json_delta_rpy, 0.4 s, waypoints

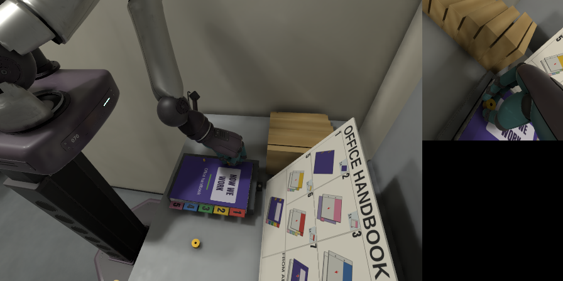R 429 131 64, -1 0 -100, 99 16 -1, 11, tips 13 31 125, 24 55 126, 6 58 126, -10 43 56, -22 41 51. Base. Camera 535 -267 586, -25 64 -72, 97 22 -13

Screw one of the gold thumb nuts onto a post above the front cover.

{"arm": {"position": {"x": -1.9, "y": 1.2, "z": -1.2}, "rotation": {"roll": -0.4, "pitch": -0.5, "yaw": -49.1}, "grip": 0.00, "thumb": {"thumb_x": 4.0, "thumb_y": 15.0, "thumb_z": -4.0}, "index": {"index_x": -2.5, "index_y": -7.8, "index_z": -3.4}, "middle": {"middle_x": -0.5, "middle_y": -10.6, "middle_z": -4.4}, "ring": {"ring_x": -0.1, "ring_y": 0.2, "ring_z": -0.3}, "little": {"little_x": 0.6, "little_y": -0.8, "little_z": 0.5}}, "base": {"forward": -0.2, "left": 0.0, "turn_left": 0.0}}
